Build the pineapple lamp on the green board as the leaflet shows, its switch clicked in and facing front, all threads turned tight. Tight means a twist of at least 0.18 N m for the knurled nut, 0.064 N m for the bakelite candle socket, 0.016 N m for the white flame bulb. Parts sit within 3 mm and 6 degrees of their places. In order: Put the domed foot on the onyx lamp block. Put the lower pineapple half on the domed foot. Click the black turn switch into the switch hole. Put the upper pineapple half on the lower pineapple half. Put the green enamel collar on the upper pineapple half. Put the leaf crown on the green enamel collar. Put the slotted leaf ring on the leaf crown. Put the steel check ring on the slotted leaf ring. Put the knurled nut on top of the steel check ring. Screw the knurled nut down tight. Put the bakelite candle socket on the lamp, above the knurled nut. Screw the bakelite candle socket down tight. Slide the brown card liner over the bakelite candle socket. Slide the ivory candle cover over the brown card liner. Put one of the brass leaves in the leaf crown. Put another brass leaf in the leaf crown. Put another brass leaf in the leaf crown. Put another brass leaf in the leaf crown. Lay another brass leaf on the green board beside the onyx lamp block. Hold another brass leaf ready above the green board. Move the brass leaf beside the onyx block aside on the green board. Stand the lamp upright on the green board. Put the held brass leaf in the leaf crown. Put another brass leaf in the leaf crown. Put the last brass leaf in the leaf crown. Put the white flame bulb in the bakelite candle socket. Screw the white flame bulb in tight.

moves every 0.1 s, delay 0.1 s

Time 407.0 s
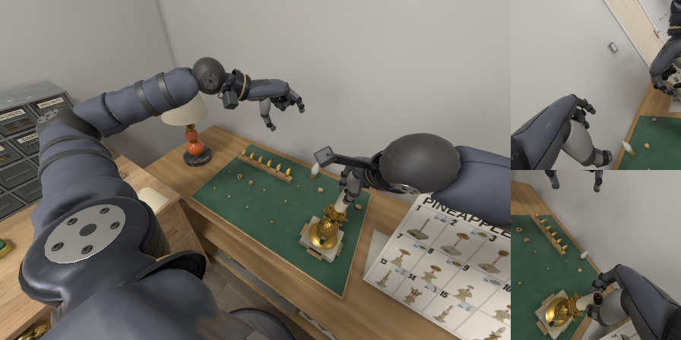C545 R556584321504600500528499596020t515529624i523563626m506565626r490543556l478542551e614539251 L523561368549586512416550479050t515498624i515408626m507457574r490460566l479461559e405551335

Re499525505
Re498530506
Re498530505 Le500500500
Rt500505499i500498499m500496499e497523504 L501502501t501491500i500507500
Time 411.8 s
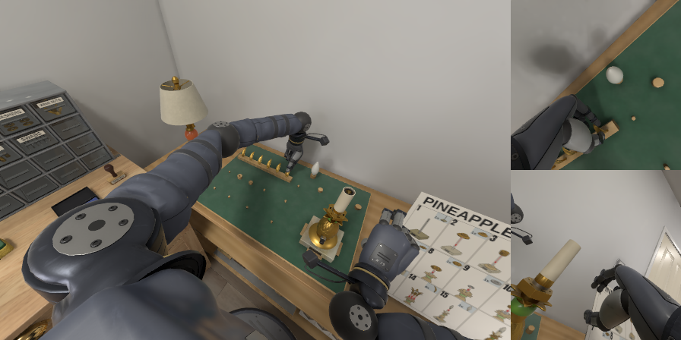C546 R577597307559550564534413537041t515519625i523575625m506575625r490540566l478539559e614591233 L538636394463584460454446430002t515466625i516441626m507457574r490460566l478461560e479568352

Lt500495500i501507499
Lt500495500i500506499
Lt500497499l501500499
Lm500500499r500500499
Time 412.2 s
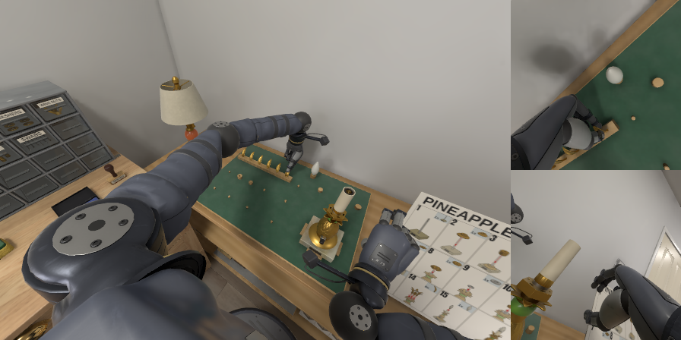C545 R577597307559550564534413537041t515519625i523575625m506575625r490540566l478539559e614591234 L538636394463584460454446430000t514464625i516446626m507457574r490460566l478461560e479568352

Lt501497498m500500498r500500498l500500498
hold
hold
hold
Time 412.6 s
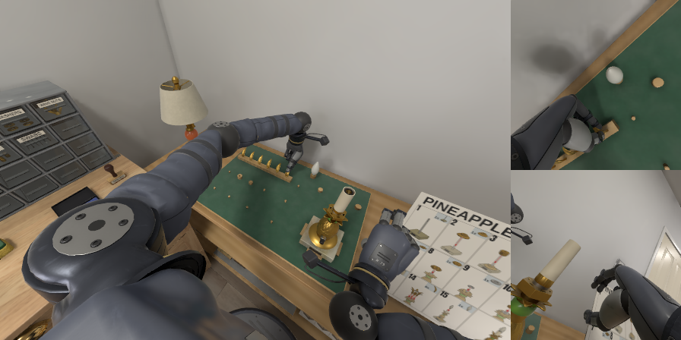C545 R577597307559550564534413537041t515519625i523575625m506575625r490540566l478539559e614591234 L538636394463584460454446430000t514465625i517448626m507457572r490460564l479461558e479568352

L501495501
L501489501
L501483500
L501479496
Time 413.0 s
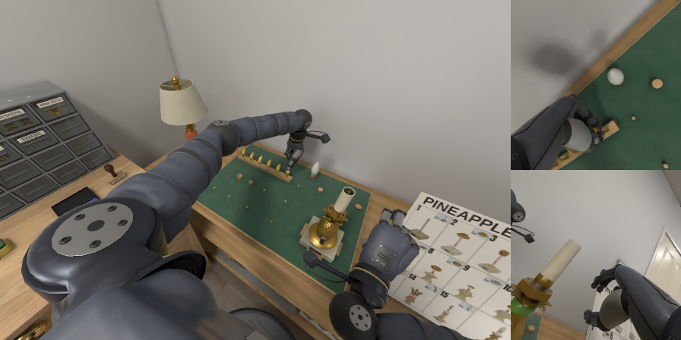C545 R577597307559550564534413537041t515519625i523575625m506575625r490540566l478539559e614591233 L539633394463584460454446430000t515464624i517449626m507457572r490460564l478461558e479567352

L503472484499497501500
L506465472499495501500e488482505
L508462462498492501500
L508462455497489501500
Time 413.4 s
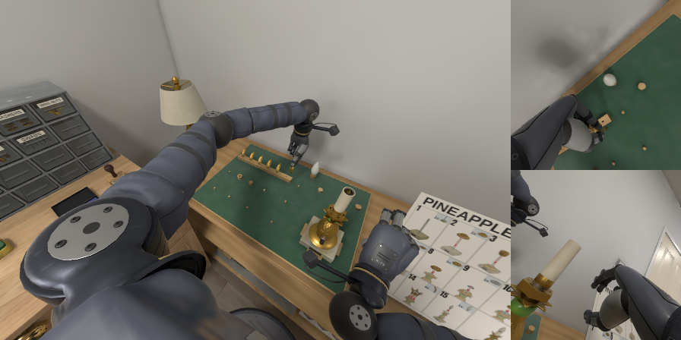C546 R577598307559550564534413537041t515519625i523575625m506575625r490540566l478539559e614592233 L541621385464583457458445428000t515464624i517449626m507457572r490460564l478461558e475562354

L508464452497488502500
L508465452497488502500
L509465451496488501500
Re501500500 L509466450496488501500e504486500
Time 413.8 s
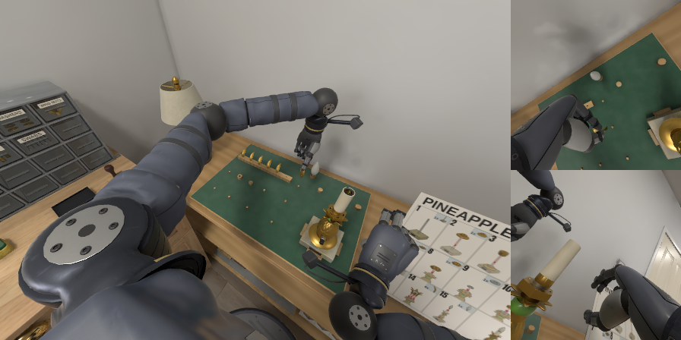C545 R577598307559550564534413537041t515519625i523575625m506575625r490540566l478539559e614592233 L544605365471581449472442423000t515464624i517449626m507457572r490460564l478461558e472557355

L508466450496488502500e507484500
Re501500500 L508467451496489502500e508478499
L508473454497491501500e508477498
L507481458498494501500e509477497
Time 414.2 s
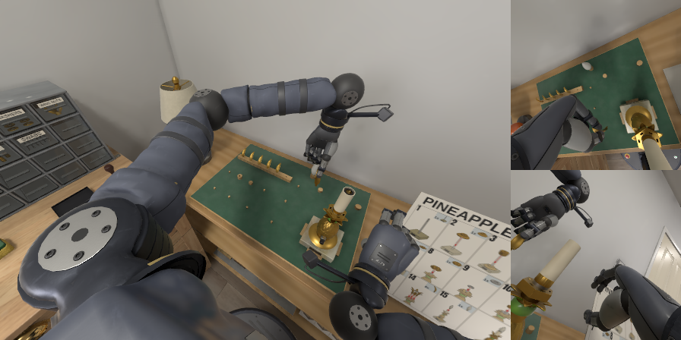C545 R577597307559550564534413537041t515519625i523575625m506575625r490540566l478539559e614591234 L548591343480579442486439422000t515464624i517449626m507457572r490460564l478461558e474549355

L504495466498497500500e505486498
L502507476499498500500
L500512486
L500510493499500500500
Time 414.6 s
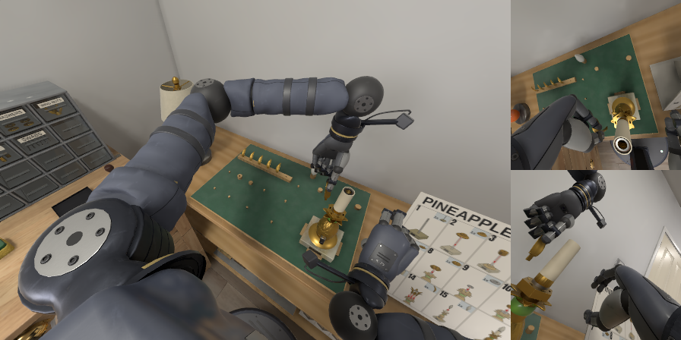C545 R577598307559550564534413537041t515519625i523575625m506575625r490540566l478539559e614591234 L550590330482578440490438422000t515464624i517449626m507457572r490460564l478461558e476543354

L500506497
hold
hold
hold
hold
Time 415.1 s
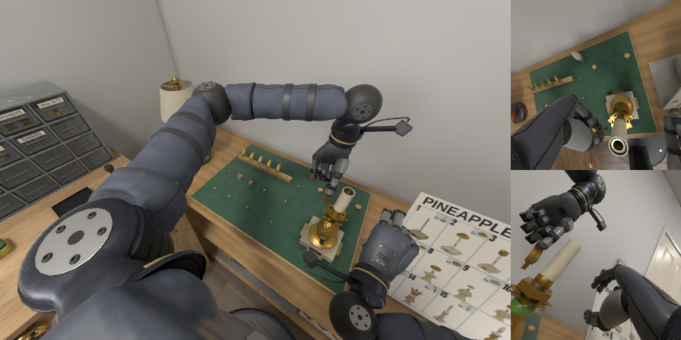C545 R577598307559550564534413537041t515519625i523575625m506575625r490540566l478539559e614591234 L550592329482577439490437423000t515464624i517449626m507457572r490460564l478461558e476545354

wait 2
L499500500500494500500
L499500500501487501500
L498500499501483501500
L498500499501481501500
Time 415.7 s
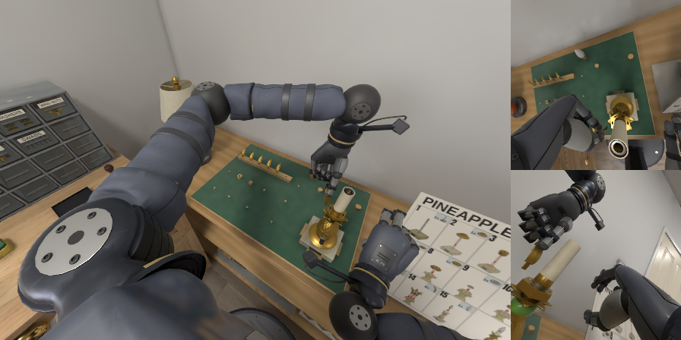C545 R577598307559550564534413537041t515519625i523575625m506575625r490540566l478539559e614591234 L550592329488578438498438422000t515464624i517449626m507457572r490460564l478461558e476545355

L498501499500479501500
L499501498500478501500
L499501498501477501500
L499500497501478501500
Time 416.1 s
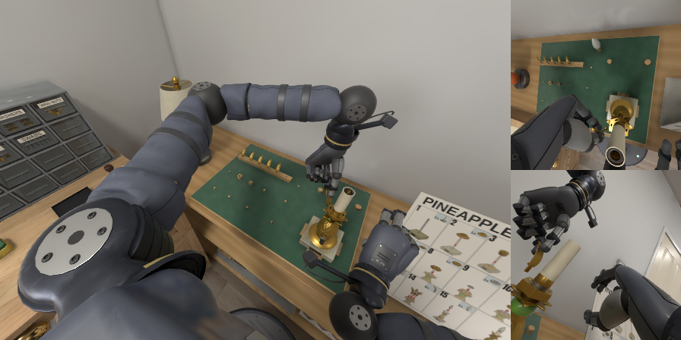C545 R577598307559550564534413537041t515519625i523575625m506575625r490540566l478539560e614591234 L550592328506578438523438425000t515464624i517449626m507457572r490460564l478461558e474545355

L498500497500479501500e497496500
L499500497500481501500
L499501498500484501500
L499501498500486501500
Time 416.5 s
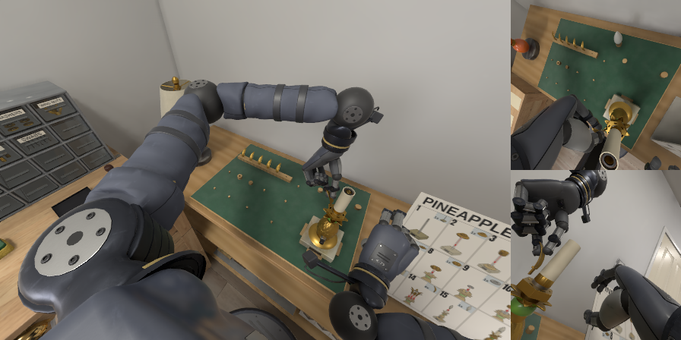C545 R577598307559550564534413537041t515519625i523575625m506575625r490540566l478539559e614591234 L550593328524579443546439435000t515464624i517449626m507457572r490460564l478461558e472544355

L500500498500490501500
L500500499500494500500
L500500499500497500500
hold
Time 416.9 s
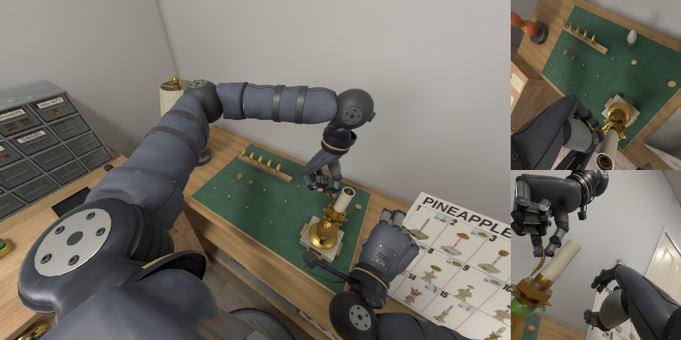C545 R577598307559550564534413537041t515519625i523575625m506575625r490540566l478539559e614591234 L550593327532579448556440443000t515464624i517449626m507457572r490460564l478461558e472544355

hold
hold
L500500500
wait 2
L500501500500498500500
L500503500500497501500
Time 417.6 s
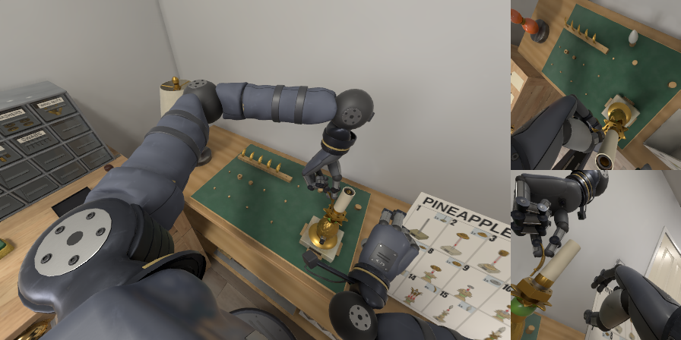C545 R577598307559550564534413537041t515519625i523575625m506575625r490540566l478539559e614591234 L550593327533579448557440444000t515464624i517449626m507457572r490460564l478461558e472544355

L500503500
L500503500
L500503500
L499503499
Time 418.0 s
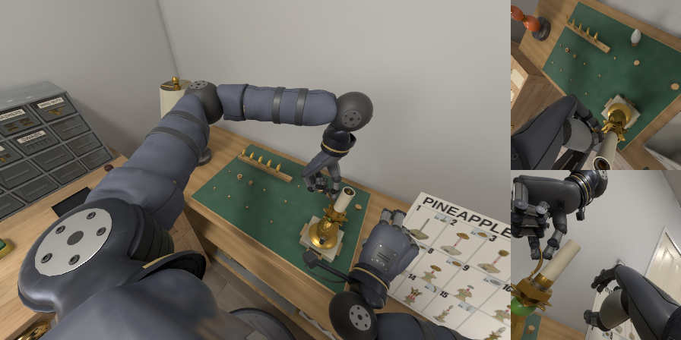C545 R577598307559550564534413537041t515519625i523575625m506575625r490540566l478539559e614591234 L550594327533580449559441445000t515464624i517449626m507457572r490460564l478461558e472545355

L499503500
L500502500
hold
hold
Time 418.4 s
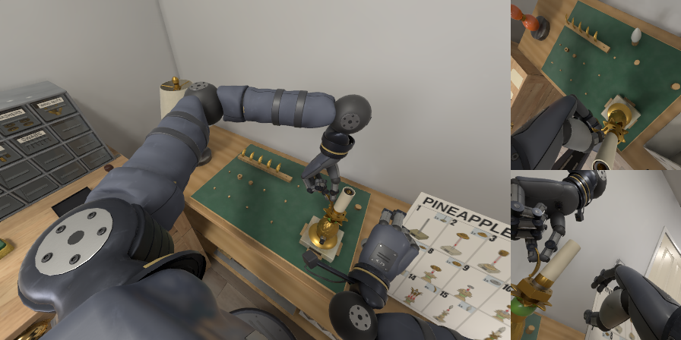C545 R577598307559550564534413537041t515519625i523575625m506575625r490540566l478539559e614591234 L550596327533579449559441445000t515464624i517449626m507457572r490460564l478461558e472545355

hold
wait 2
L500501500
L500503500
L500505500
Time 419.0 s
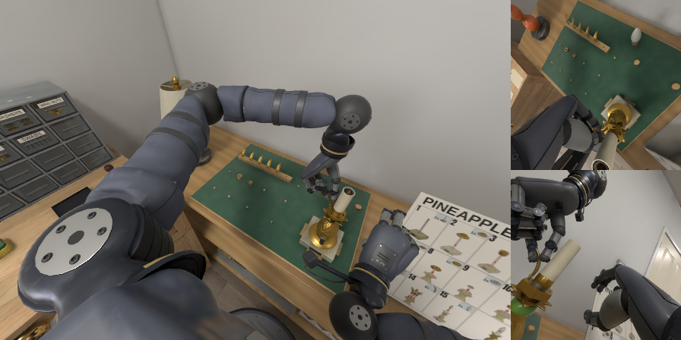C545 R577598307559550564534413537041t515519625i523575625m506575625r490540566l478539560e614591234 L550596327533580449559441445000t515464624i517449626m507457572r490460564l478461558e472545355

L500504500
L500502500
hold
hold
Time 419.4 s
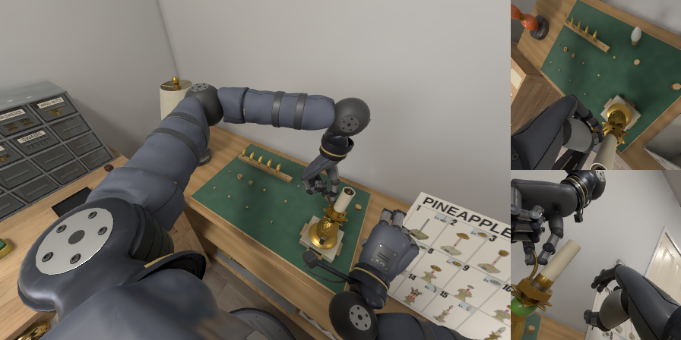C545 R577598307559550564534413537041t515519625i523575625m506575625r490540566l478539559e614591234 L550597327533579449559440445000t515464624i517449626m507457572r490460564l478461558e472546355

L500501499
Rt500505500i500497500m500496500 Li500501500m500500499
R499500504498500502500i500496500e498504500 L499502500t500499500m500500499
R498499508495499504500i500496500m500495500e496507499 L498502502t500501500i500499500m500500501
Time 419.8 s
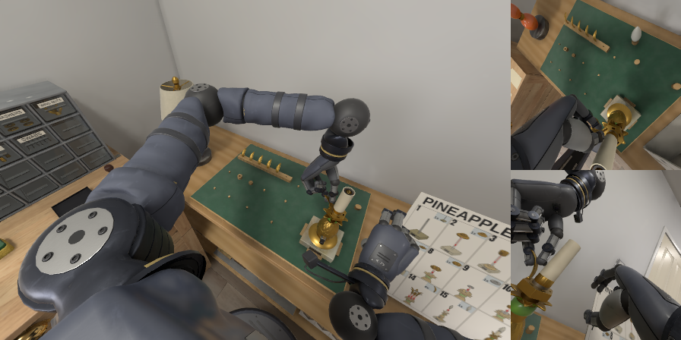C545 R577598307559550564534413537039t515520625i523574625m506574625r490540566l478539559e614591234 L550597327533579449559441445000t515464624i517449626m507457572r490460564l478461558e472546355

R497499513491498508500i501500500m500499500e492512498 L498502502t500502500i500498500m500500501
R496499515487498512500t501506499i500498500m500498500r500500499l501500499e490514499 L497502503t500503500i499496501
R496499515487498512500t500502499i501500500m500499500r500499500l501500500e492509505 L495498506t500503500i499495501
R497499513488498510500t501506499i500497500m500497500r500500499l500500499 L492493511t500510499i498485500m500500501r500500501l500500501
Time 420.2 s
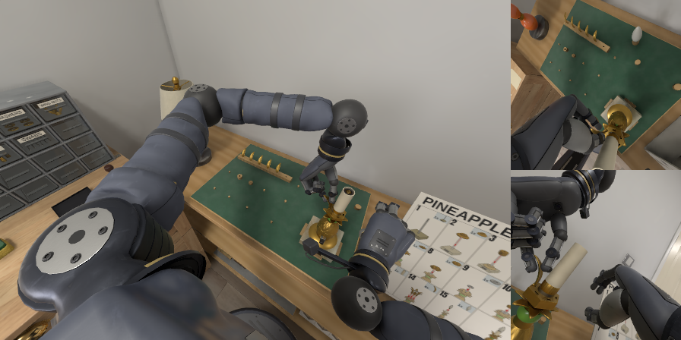C545 R576598312551564557543423548031t515525624i524571625m506570625r490540566l479539559e610596233 L549598328533580449559441445002t514469625i516447626m507457572r490460564l478461558e471547356

R497499511492498507500t500497500i500499500m500499500r500500501l500500501 L488489521500501500500t501511498i499486499r500500502
R497499508496498504500t500497501 L485490531500504500500m500500501l500500502
R498500504m500501500 L486499542501513500500t501501500m500500501
L489509551502522501500t500495501i500499500e491500500
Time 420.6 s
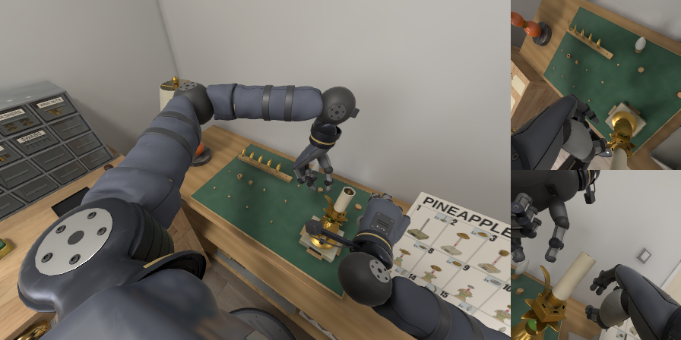C545 R574598317541576549549435559028t515526624i524569625m506568625r490540566l479539560e609596236 L545594336532579448557440444020t515480624i515433625m507457573r490460565l478461559e465545356

L493516553502528501500
L496518551503531500500
R500499500 L496520548503533500500
L496521547503533499500
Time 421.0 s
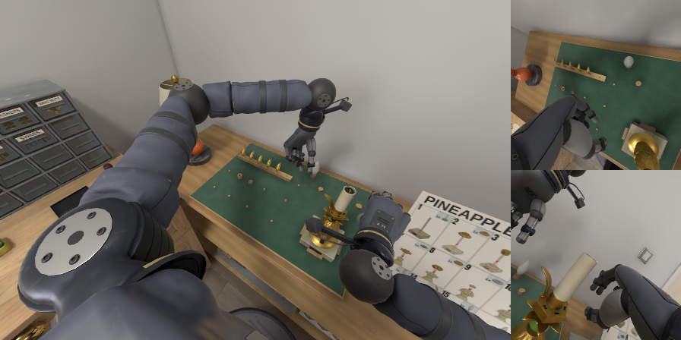C546 R574597317541577549549436559030t515524625i524569625m506569625r490540567l479539560e609596237 L540599358509581442532442425016t515476625i515432625m507457574r490460566l478461560e463546356

L496521547504533499500
L496521547504532499500e511506500
L496521547503532498500e512507499
L496521546503532498500e513509498
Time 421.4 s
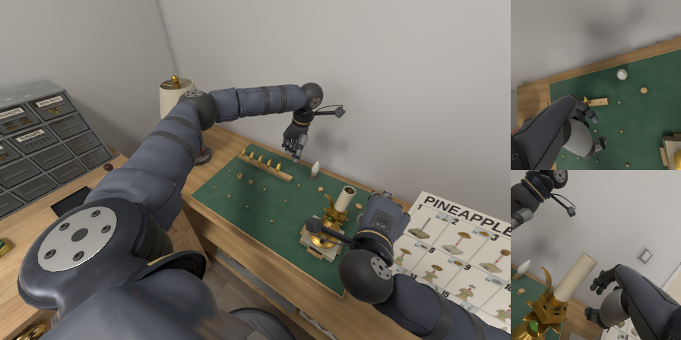C546 R574597317541576550549436559030t515524625i524569625m506569625r490540567l479539560e609596237 L537608379482583447492445417016t515475625i515432625m507457574r490460566l478461560e467550356

L495525544503529498500e516513498
L494527541503524498500e519514498
L493529528502515499500
L494527514501507499500
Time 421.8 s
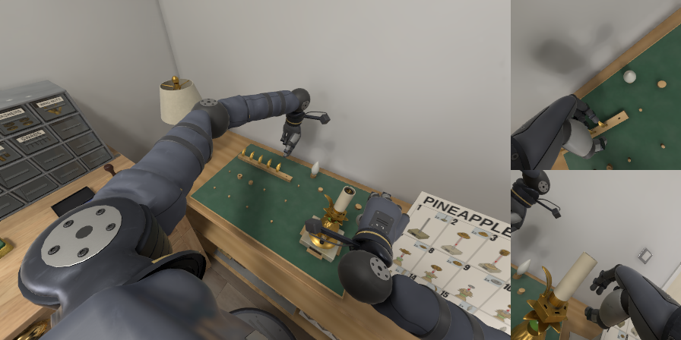C546 R574598317541576550549436559030t515524625i524569625m506569625r490540567l479539560e609596237 L533619399464585460457447427016t515475625i515432625m507457574r490460566l478461560e474556355

L495522504
L497513499501501499500
L499507498
hold
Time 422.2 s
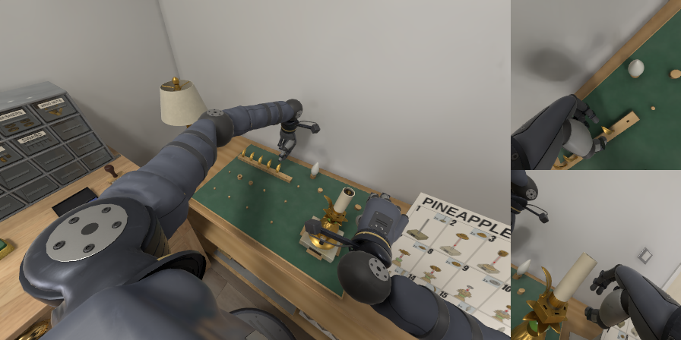C545 R574599317541576550549436559030t515524625i524569625m506569625r490540567l479539560e609596236 L531628403462585463452448430016t515475625i515432625m507457574r490460566l478461560e475561354

hold
hold
hold
L499503499499499501500t500498500i500502500l501500500
L498508498498499502500m500500499r500500499l501500499
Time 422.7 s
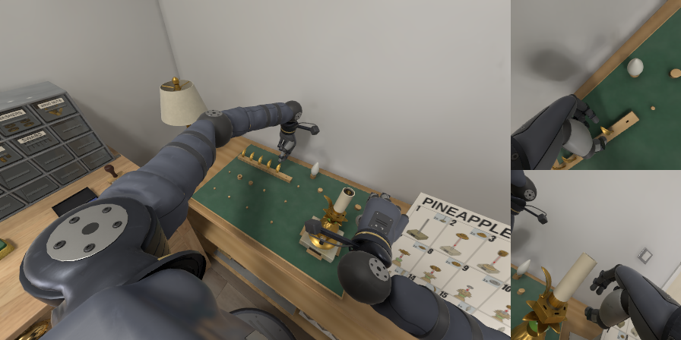C545 R574598317541576550549436559030t515524625i524569625m506569625r490540567l479539560e609596236 L531630402463585464451449429016t515475625i515432625m507457574r490460566l478461560e475561354

L497514497497499502500i500501500m499500500r499500500l501500500
L496516497497499501500t500498499i500502499m500500499r500500499l500500499
L496513497498499501500t500498500i500502500m500500501r500500501l500500501
L497508498t500498500i500502500m500499500r500499500l500500499
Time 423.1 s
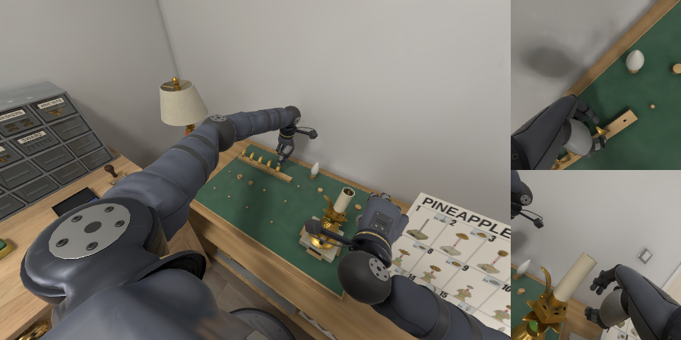C545 R574599317541576550549436559030t515524625i524569625m506569625r490540567l479539560e609596236 L529635401461583460454445431012t515473624i515434625m506457573r490460565l479461559e477564353

Lm500500499r500500499
Lt499500500i499500500m500500501r500500501l500500501
Lr500500501l500500501
hold
L500500499t500496500i500504500
Lt500495500
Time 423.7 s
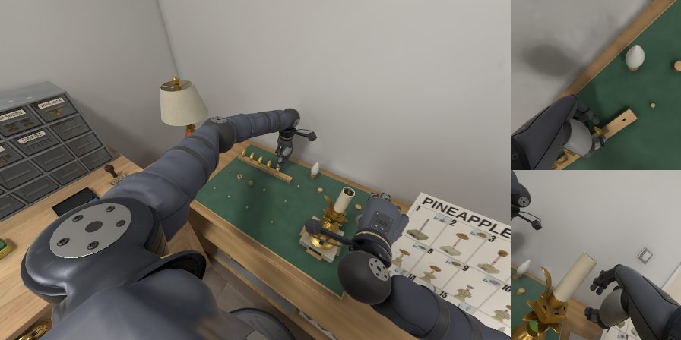C545 R574599317541576550549436559030t515524625i524569625m506569625r490540567l479539560e609596236 L529637401461583459454444431011t515472624i515435625m507457574r490460566l479461560e477565353

Lt500495500i500505500
Lt500496500i501505500
Lt500496500i501505500
Lt500496500i501505500
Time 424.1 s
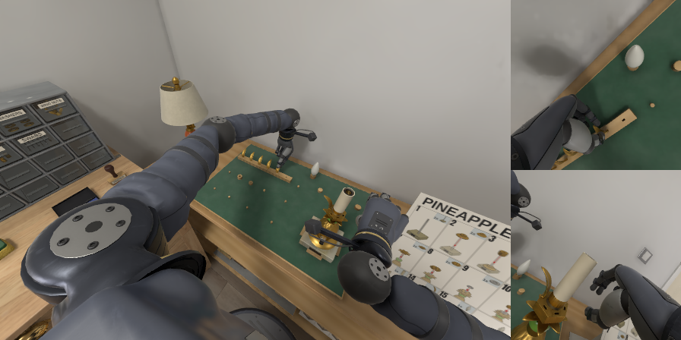C545 R574598317541576550549436559030t515524625i524569625m506569625r490540567l479539560e609596236 L529637401461583459454444431003t515466624i516440626m507457575r490460566l479461560e477565353

Lt500495500i500505500
Lt500501500i500505500
Lt500499500
Lt500497499i500502499m500500499r500500499l500500499
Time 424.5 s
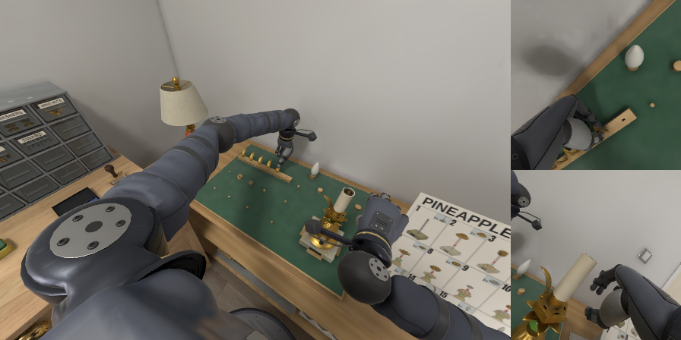C545 R574598317541576550549435559030t515524625i524569625m506569625r490540567l479539560e609596237 L529637401461583459454444431000t515464625i516445626m507457575r490460566l479461560e477565353

Lt500494499i500502499m500500498r500500498
Lm500500497l500500498
Lr500500498
Lt501496499
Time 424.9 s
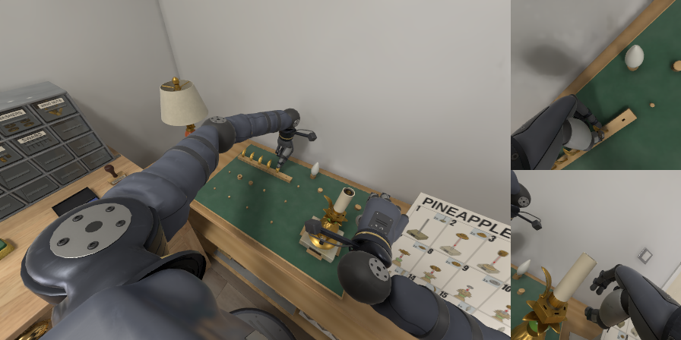C545 R574598317541576550549435559030t515524625i524569625m506569625r490540567l479539560e609596237 L529637400461583459454444431000t515463625i516446626m507457573r490460565l478461558e477565353

hold
hold
L500495501
L501489502
L503482500
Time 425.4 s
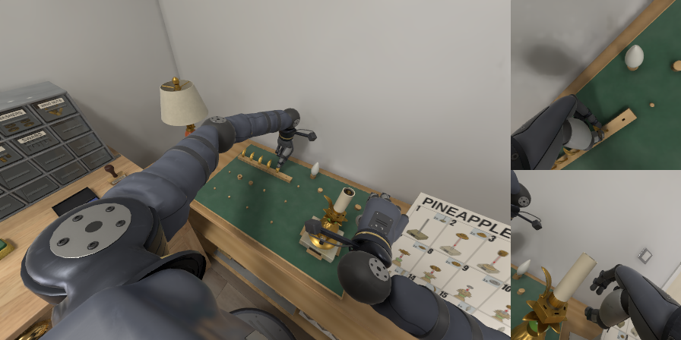C545 R574598317541576550549436559030t515524625i524569625m506569625r490540567l479539560e609596237 L529636401461582459454444431000t515463625i516446626m507457572r490460564l478461558e477565353

L506476495
L512468482e492481504
L518462469499499501500
L521461459498497501500
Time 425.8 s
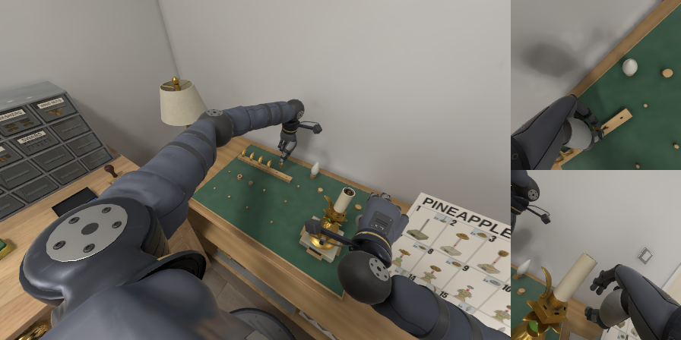C546 R574598317541576550549436559030t515524625i524569625m506569625r490540567l479539560e609596236 L532626397461583459454444431000t515462625i516446626m507457572r490460564l478461558e475559354

L523462454498497501500
L523463452497497502500
L524463451497497502500e511481498
L525464451497497501500
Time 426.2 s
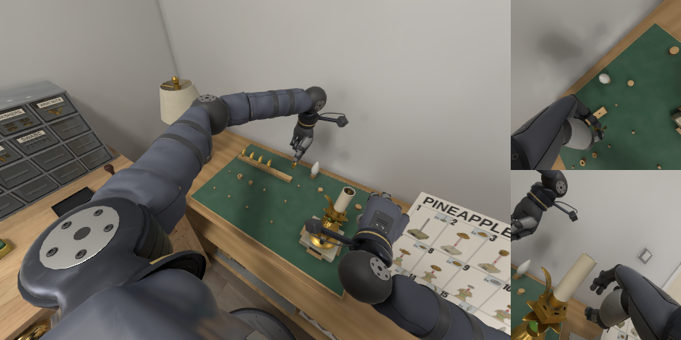C545 R574598317541576550549435559030t515524625i524569625m506569625r490540567l479539560e609596237 L541609379461581456458442430000t515462625i516446626m507457572r490460563l478461558e474551355

L525464451497497501500
L524464451497497501500
L523466451497498501500
L521471454498498501500e521485493
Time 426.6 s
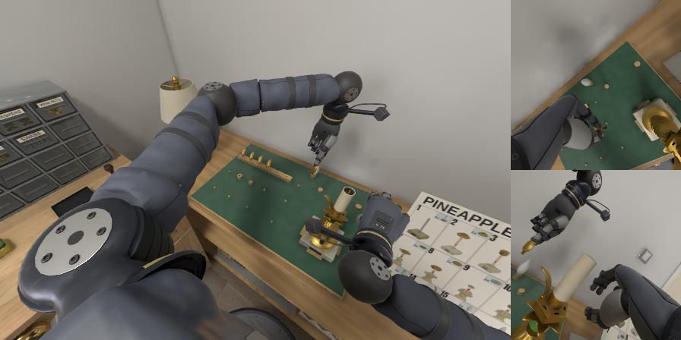C545 R574598317541576550549436559030t515524625i524569625m506569625r490540567l479539560e609596237 L552593357462579452462439430000t515462625i516446626m507457572r490460563l478461558e480544354

L518479458e519487493
L511493466499499501500e512495495
L504506475e505503498
L500510486e501504500
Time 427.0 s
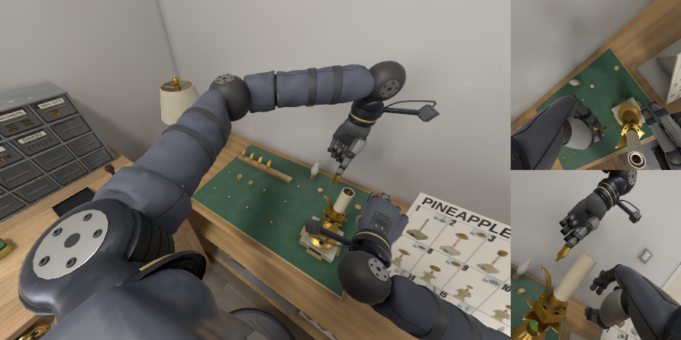C545 R574599317541576550549435559030t515524625i524569625m506569625r490540567l479539560e609597237 L559585341463578450464438430000t515462625i516446626m507457572r490460563l478461558e488540351

L499510494
L499507497
hold
hold
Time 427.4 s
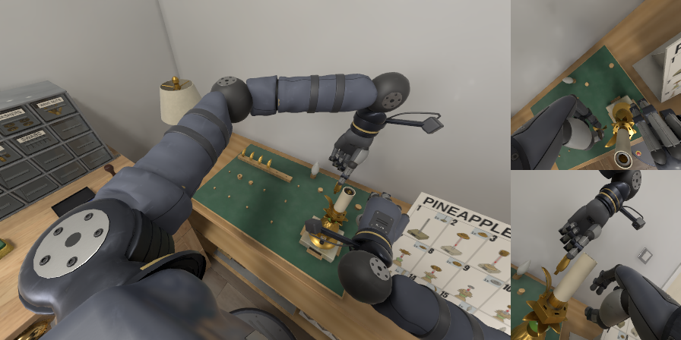C545 R574598317541576550549436559030t515524625i524569625m506569625r490540567l479539560e609596237 L559588335462577449464437431000t515462625i516446626m507457572r490460563l478461558e488541351

hold
hold
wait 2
L499501498500497499500
L498503495499494499500
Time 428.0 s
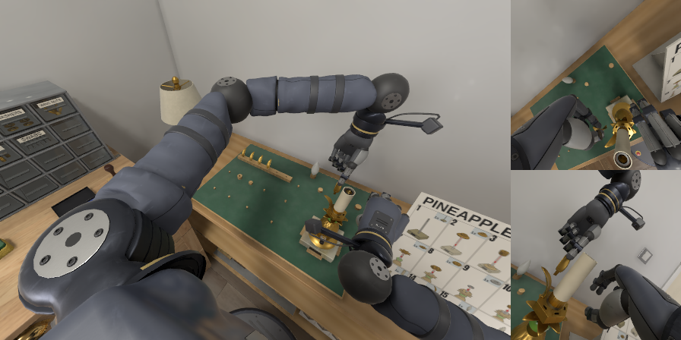C545 R574598317541576550549436559030t515524625i524569625m506569625r490540567l479539560e609596237 L559589335463578449465437431000t515462625i516446626m507457572r490460563l478461558e488541351

L498505493499492499500
L498505492500491498500
L498505492500491498500
L498505493500492499500
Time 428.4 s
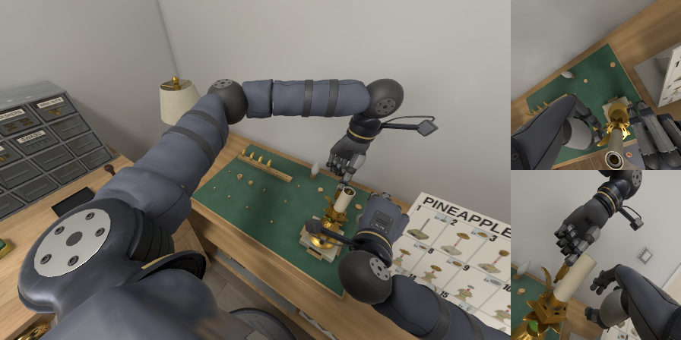C545 R574598317541576550549436559030t515524625i524569625m506569625r490540567l479539560e609596237 L558591332471578445472438427000t515462625i516446626m507457572r490460563l478461558e486543352

L499504495499494499500
L499502496499496499500
hold
hold
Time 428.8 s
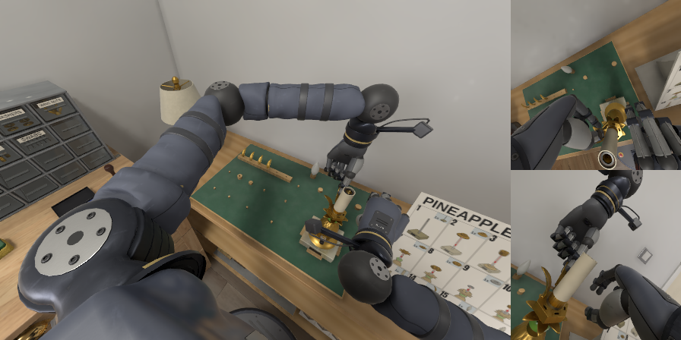C545 R574598317541576550549436559030t515524625i524569625m506569625r490540567l479539560e609596237 L558592329477578442477437425000t515462625i516446626m507457572r490460563l478461558e484544353

L500500500
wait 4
L500501499
L500502499t500497499i501504499
L500503499500499500500
L500503500
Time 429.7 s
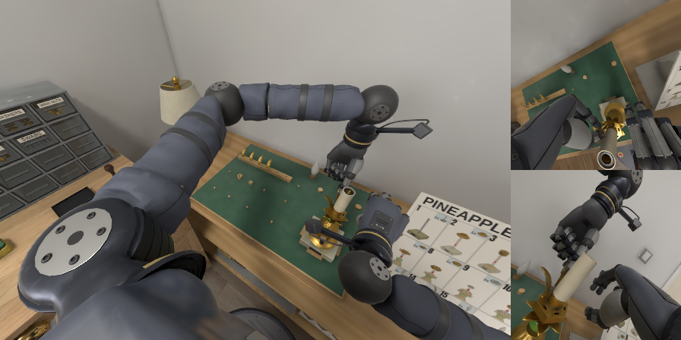C545 R574598317541576550549436559030t515524625i524569625m506569625r490540567l479539560e609596237 L558593329477578442477437426000t515462625i516446626m507457572r490460563l478461558e484544353

L500503500
L500503500
L499502500
L499502500
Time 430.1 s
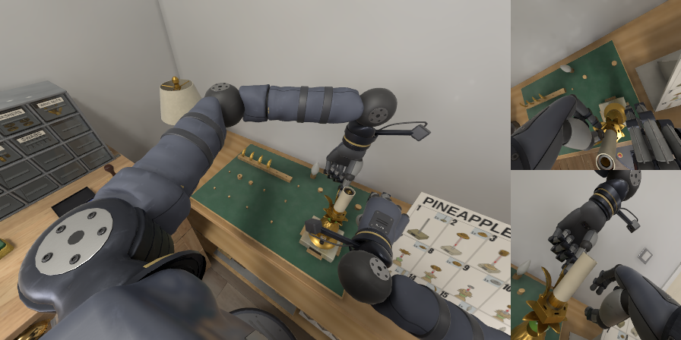C545 R574598317541576550549436559030t515524625i524569625m506569625r490540567l479539560e609596237 L558594329477578441478437425000t515462625i517446626m507457572r490460563l478461558e484545353

L500501500
hold
hold
hold
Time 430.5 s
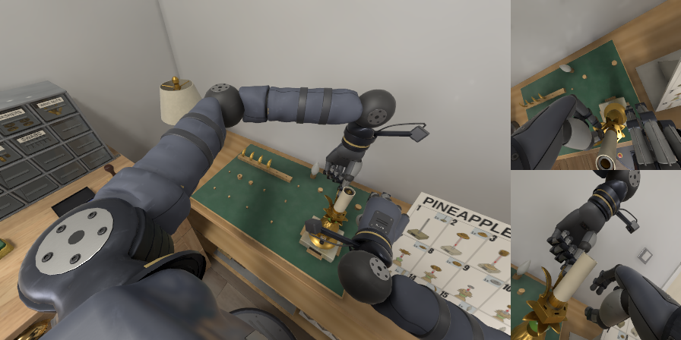C545 R574598317541576550549436559030t515524625i524569625m506569625r490540567l479539560e609596237 L558595329477578441478437425000t515462625i517446626m507457572r490460563l478461558e484545353

hold
L500501500
L500503500
L500504500
L500504500
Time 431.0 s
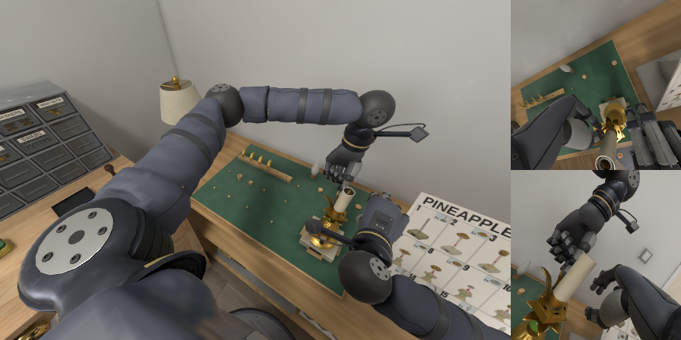C545 R574598317541576550549436559030t515524625i524569625m506569625r490540567l479539560e609596237 L558595329477578441478437425000t515462625i517446626m507457572r490460563l478461558e484546353

hold
hold
hold
R502500496502501500500 L500502501t500498500i500501500
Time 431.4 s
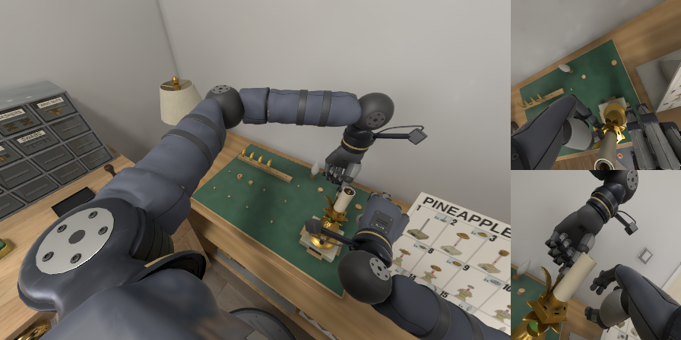C545 R574598317541576550549436559030t515524625i524569625m506569625r490540567l479539560e609596237 L558596329477578441478437425000t515462625i517446626m507457572r490460563l478461558e484546353

R504501491505501500500 L500502502t501500500i500501500
R505502487511500500500 L500503502t500501500i500499500
R505503485516500499500 L501502503t500503500i500497500
R505503484519500498500e507506473 L503498507t500503500i500495500
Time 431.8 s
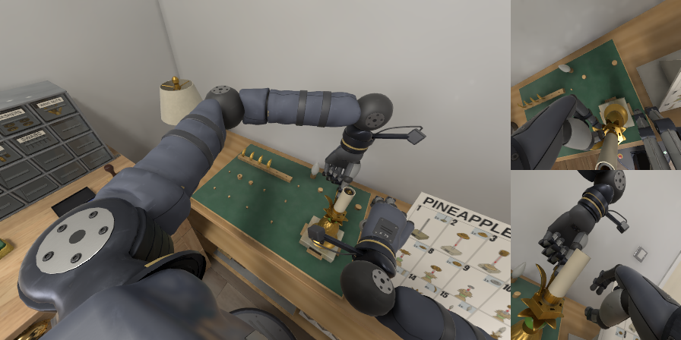C545 R575598314542572556550431552030t515524625i524569625m506569625r490540567l479539560e610598232 L558597330477578441478437425000t515464625i517447626m507457572r490460563l478461558e484546353

R505504484519499496500e507503473 L504493513t500506499i499490500m500500501r500500501l500500501
R504504486516498496500 L504489523t500511498i499487499m500500502
R504503489512499496500 L501490532501501500500t500511498r500500502
R503502491507499497500 L492499543502503500500t500504500i499495500l501500501e492496502
